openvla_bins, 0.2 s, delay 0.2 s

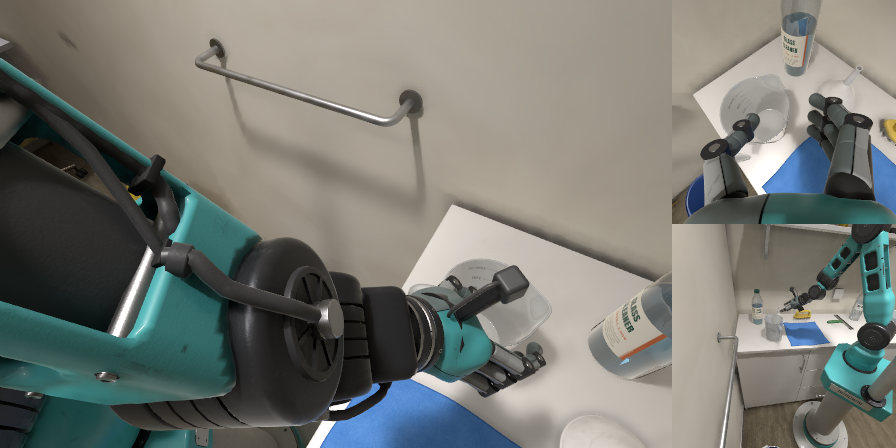R 164 108 357, 80 15 58, 30 74 -60, 51, tips 0 -34 122, 19 32 123, 0 32 123, -19 32 123. Camera 570, -10 -60 -79

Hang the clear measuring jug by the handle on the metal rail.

128 128 128 128 128 128 124 128 128 128 128 128 128 128 128 128 128 128 128
